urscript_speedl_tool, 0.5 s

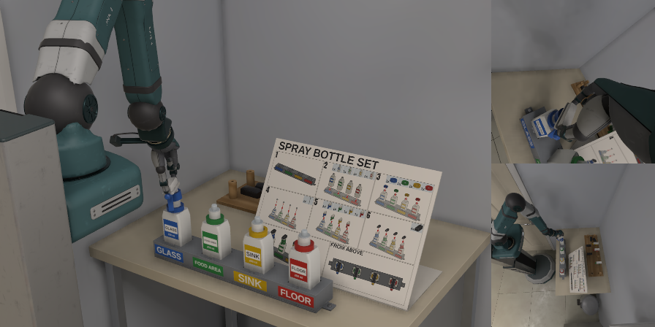R -205 687 1601, 7 100 -1, 19 0 98, 32, tips 15 15 124, 15 80 125, 6 45 64. Base. Camera 889, -1 38 93, 100 4 0

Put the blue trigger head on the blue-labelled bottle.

speedl(in_tool([-0.008, 0.001, 0.009, 0.00, 0.00, 0.01]), a=5)
rq_move(209)
set_thumb([0.000, 0.000, 0.000])
set_index([0.000, 0.000, 0.000])
set_middle([0.000, 0.000, 0.000])
set_base([0.000, 0.000, 0.000])
